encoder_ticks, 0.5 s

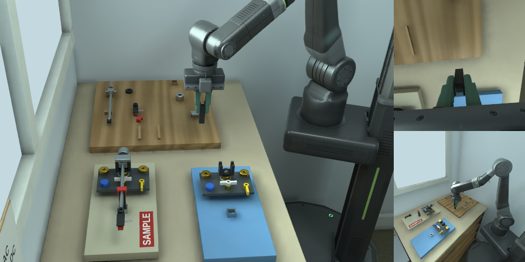R joints -49 30 89 -1 62 119, 415 306 153, 0 -1 -100, -94 -34 0, 15. Torso joints 462. Base. Camera 162 1512 888, 18 -81 -55, -97 -24 4
1492,2385,3056,2042,2752,3406,15,462,0,0,2048

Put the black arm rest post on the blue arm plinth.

1318,2444,2931,2043,2820,3579,0,462,0,0,2048
